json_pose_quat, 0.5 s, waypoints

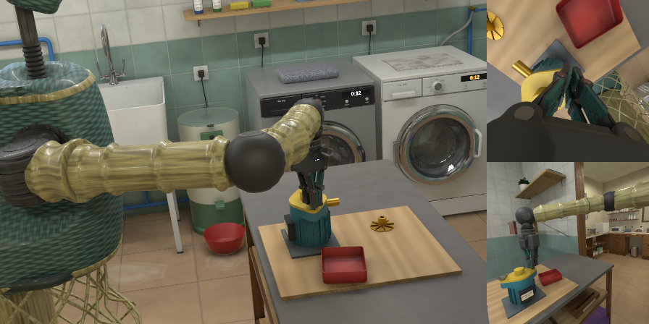R 683 84 173, 0 0 -100, -77 -64 0, 3. Camera 630 -1586 934, -7 93 -36, 100 4 -9
{"arm": {"position": [0.683, 0.084, 0.173], "rotation": [0.001, -0.904, 0.427, 0.001], "gripper": 0.003}}

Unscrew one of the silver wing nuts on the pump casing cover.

{"arm": {"position": [0.683, 0.085, 0.173], "rotation": [0.005, -0.997, -0.081, -0.002], "gripper": 0.000}}
